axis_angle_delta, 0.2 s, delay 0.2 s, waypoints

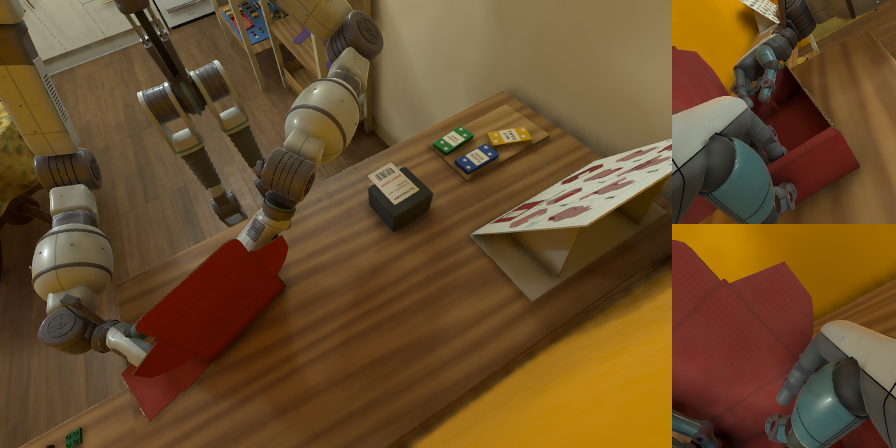R 638 -207 64, -1 96 -29, 100 2 4, 4, tips 25 40 153, 25 75 154, 9 54 90. L 581 -30 48, 3 -8 -100, -30 95 -9, 6, tips 23 -50 149, 30 -76 153, 6 -76 152. Base. Camera 952 34 688, -49 18 -85, 50 86 -11

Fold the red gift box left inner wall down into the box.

right position: -0.1 -0.2 -1.1; rotation: 0.70 0.65 -0.29 2.1; gripper: 0.6; thumb: -0.4 -0.2 0.0; index: -0.2 0.3 0.0; middle: 0.0 0.0 0.0
left position: 0.3 0.1 -1.6; rotation: 0.94 0.33 0.01 8.4; gripper: 0.0; thumb: 0.2 -2.1 -0.8; index: -0.1 2.1 -0.7; middle: 0.1 1.0 -0.2
base: 0.0 0.0 0.0
